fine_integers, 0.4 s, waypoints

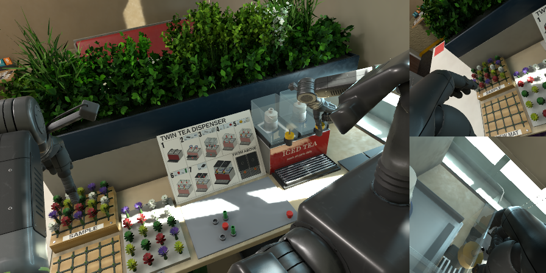R 471 -440 1014, 0 -2 -100, -11 -99 2, 9, tips 2 30 124, 28 64 126, 7 45 69, -10 41 62, -22 41 56. L 376 463 1314, 0 0 -100, -100 0 0, 96, tips 15 12 123, 21 -106 124, 4 -106 125, -13 -107 122, -28 -104 102. Base. Camera -143 393 1670, 74 -36 -56, -51 -85 -13
47092,-44041,101406,31198,-1723,20,948,190,2987,12429,2794,6411,12559,651,4460,6932,-980,4111,6242,-2195,4081,5577,37644,46286,131378,22209,-22210,15,9600,1502,1196,12309,2110,-10564,12424,398,-10618,12530,-1255,-10691,12154,-2814,-10436,10223,0,0,0

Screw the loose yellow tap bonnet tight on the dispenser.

47240,-43936,101416,31227,-1710,18,82,2070,4495,11841,1816,4950,11956,651,4458,6853,-982,4109,6166,-2180,4082,5584,37678,46302,131362,22209,-22209,19,9600,1502,1196,12309,2110,-10564,12424,398,-10617,12530,-1255,-10692,12153,-2814,-10436,10223,-6,-1,3
